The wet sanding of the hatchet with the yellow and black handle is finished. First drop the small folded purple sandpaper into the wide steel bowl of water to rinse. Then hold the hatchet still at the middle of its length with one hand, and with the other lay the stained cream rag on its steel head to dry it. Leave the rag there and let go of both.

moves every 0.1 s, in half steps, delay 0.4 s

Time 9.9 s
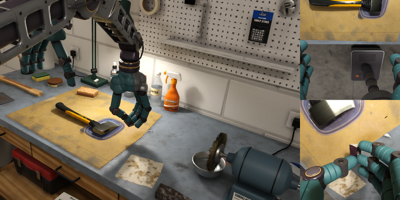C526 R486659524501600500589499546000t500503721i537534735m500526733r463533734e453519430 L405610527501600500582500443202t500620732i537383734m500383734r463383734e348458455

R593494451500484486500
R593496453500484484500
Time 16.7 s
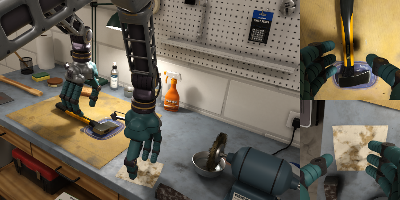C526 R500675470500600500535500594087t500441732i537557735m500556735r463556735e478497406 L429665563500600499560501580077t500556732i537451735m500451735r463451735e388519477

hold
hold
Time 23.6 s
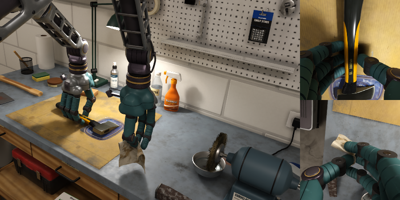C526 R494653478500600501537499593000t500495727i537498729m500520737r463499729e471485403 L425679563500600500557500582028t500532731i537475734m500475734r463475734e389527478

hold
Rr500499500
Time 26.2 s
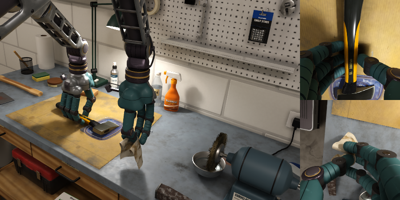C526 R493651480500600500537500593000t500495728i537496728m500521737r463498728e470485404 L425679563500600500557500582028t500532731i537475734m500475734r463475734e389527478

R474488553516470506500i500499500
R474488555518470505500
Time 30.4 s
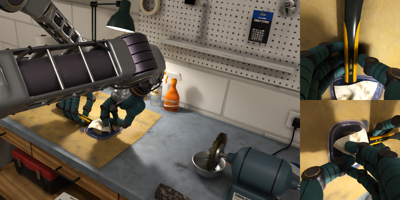C526 R465671541453582532432443546000t500494727i537504730m500520736r463506731e489553411 L424679563500600500557500582028t500532731i537475734m500475734r463475734e389527478

R516476484
R527464479
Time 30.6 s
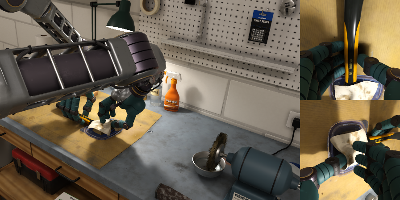C526 R465670541453582532432443546028t500473731i537522733m500530734r463526734e489553411 L424679563500600500557500582028t500532731i537475734m500475734r463475734e389527478

R535450473
R545434467
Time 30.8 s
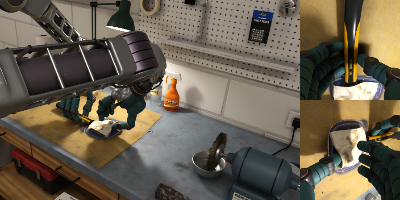C526 R466670541453582532432443546044t500463732i537530734m500535734r463533735e489552411 L424679563500600500557500582028t500532731i537475734m500475734r463475734e389527478

R549422463
R551418462e523470471
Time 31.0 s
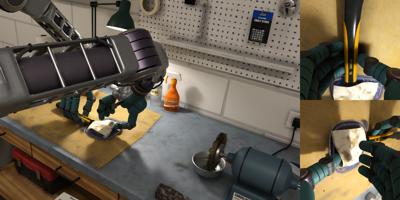C526 R467668540453582532432443546045t500462732i537534735m500536734r463535735e491550409 L425679564500600500557500582028t500532731i537475734m500475734r463475734e389527478

R547422465e517474475
R537436471e512486484 Li500504499r500506498
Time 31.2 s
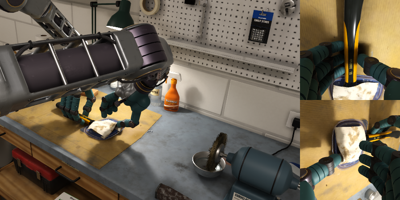C526 R471663537453582533432443546045t500462732i537535735m500536734r463535735e494546406 L425679564500600500557500582028t500532731i537475734m500475734r463475734e389527478

R525454477e504496494
R512476490 L498496498
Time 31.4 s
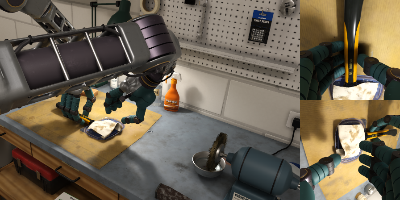C526 R477655533453582533432443546045t500462732i537535735m500536734r463535735e498539402 L425679563500600500557500582028t500532731i537475734m500475734r463475734e389527478

R502490496
hold
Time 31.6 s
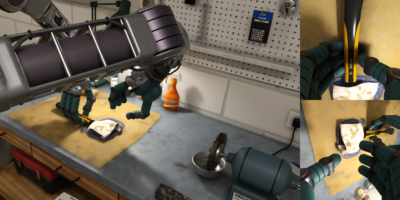C526 R482646530454582534432443546045t500462732i537535735m500536734r463535735e502534397 L425679563500600500557500582028t500532731i537475734m500475734r463475734e389527478

hold
hold
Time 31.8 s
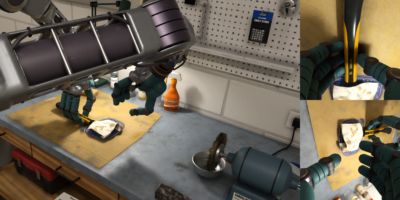C526 R485641527453582533432443546045t500462732i537535735m500536734r463535735e503531394 L425679563500600500557500582028t500532731i537475734m500475734r463475734e389527478

hold
hold
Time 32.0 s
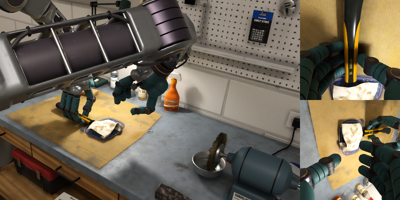C526 R486640527453582533432443546045t500462732i537535735m500536734r463535735e503531395 L425679563500600500557500582028t500532731i537475734m500475734r463475734e389527478

R496496496 L500494498
hold
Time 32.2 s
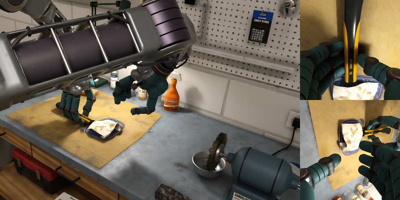C526 R486640527453582532432443546045t500462732i537535735m500536734r463535735e503531395 L425679563500600500557500582028t500532731i537475734m500475734r463475734e389527478

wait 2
L498492496t500495499i500502500m500503499r500503499
L498490496t500501500i500499500m500499500r500499500
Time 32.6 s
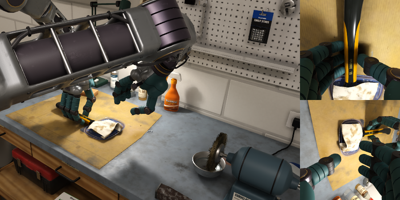C526 R486641527453582532432443546045t500462732i537535735m500536734r463535735e503531395 L425679563500600500557500582028t500532731i537475734m500475734r463475734e389527478

hold
L500490498t500502500i500498500m500498500r500498500
L498482498t500502500i500498500m500498500r500498500
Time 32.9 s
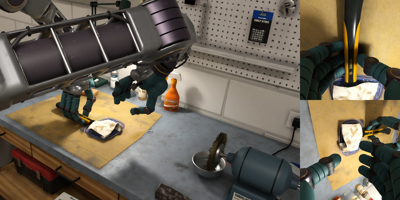C526 R486641527453582532432443546045t500462732i537535735m500536734r463535735e503531395 L425679563500600500557500582028t500532731i537475734m500475734r463475734e389527478

L496468498t500503500i500496500m500497500r500497500
L494446496t500509500i500489500m500488500r500489500
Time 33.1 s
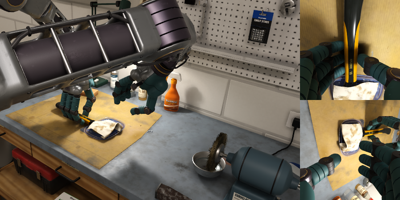C526 R486641527453582532432443546045t500462732i537535735m500536734r463535735e503531395 L424679563500600500557500582029t500532731i537475734m500475734r463475734e389526478

R498496498 L490426492t500515500i500484500m500483500r500483500
L482408491t500512500i500485500
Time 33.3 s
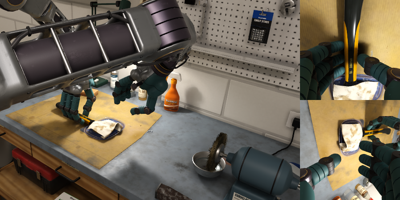C526 R486640527453582532432443546045t500462732i537535735m500536734r463535735e503531395 L425678563500600500557500582032t500533731i537474734m500473734r463473734e389526478

L474400489t500507500
L470408489
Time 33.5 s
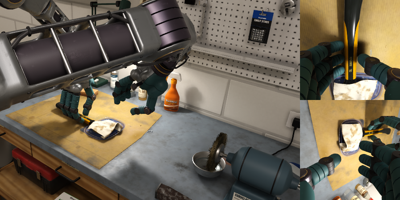C526 R486641527453582532432443546045t500462732i537535735m500536734r463535735e503531395 L424675563500600500557499582034t500535731i537472734m500472734r463472734e389523478

L474422487
L478442489
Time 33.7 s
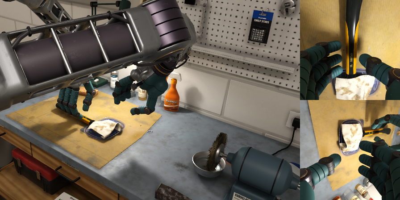C526 R486641527452582532432443546045t500462732i537535735m500536734r463535735e503531395 L424668563501600501557499582049t500541732i537464734m500464735r463464734e389516476

L484458492
L490478496
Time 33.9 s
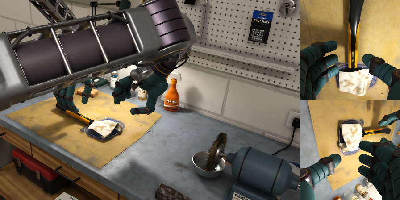C526 R486641527452582532433443546045t500462732i537535735m500536734r463535735e503532395 L422660562501600501557498582062t500547732i537457734m500457735r463457735e387507474

hold
hold
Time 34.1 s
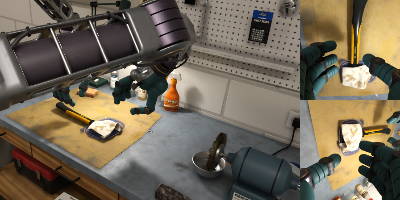C526 R485640527452582532432442546045t500462732i537535735m500536734r463535735e503532395 L418649561501600502557498582064t500548732i537455734m500455735r463455735e385499472

hold
hold
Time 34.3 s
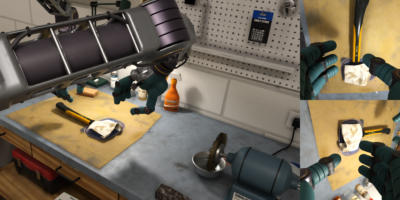C526 R486640527452582532432443546045t500462732i537535735m500536734r463535735e503532395 L417645560501600501557498582064t500548732i537455734m500455735r463455735e383496470

hold
hold
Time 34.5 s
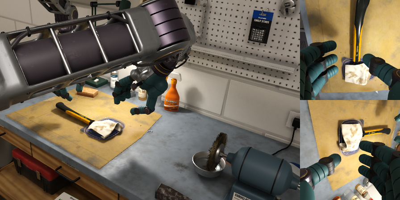C526 R485641527452582532432443546045t500462732i537535735m500536734r463535735e503532395 L416644560501600501557499582064t500548732i537455734m500455735r463455735e383496470

hold
hold
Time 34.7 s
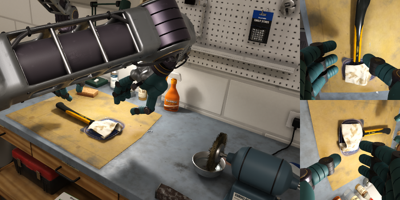C526 R486641527453582532432443546045t500462732i537535735m500536734r463535735e503532395 L416644560500600500557500582064t500548732i537455734m500455735r463455735e383496471

hold
hold
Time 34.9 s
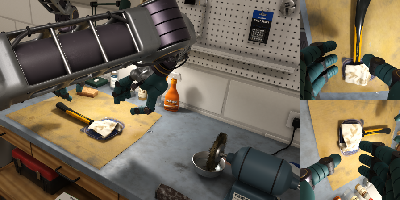C526 R485641527453582532432443546045t500462732i537535735m500536734r463535735e503531395 L416644560500600500557500582064t500548732i537455734m500455735r463455735e383496471

hold
hold
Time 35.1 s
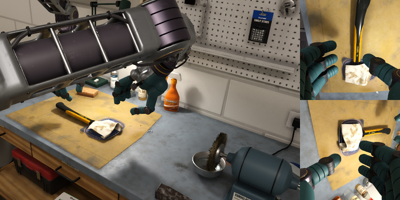C526 R485641527453582532432443546045t500462732i537535735m500536734r463535735e503531395 L416644560500600500557500582064t500548732i537455734m500455735r463455735e383496471

hold
hold
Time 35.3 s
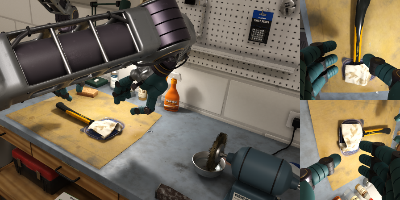C526 R486641527453582532432443546045t500462732i537535735m500536734r463535735e503531395 L416644560500600500557500582064t500548732i537455734m500455735r463455735e383496471

done
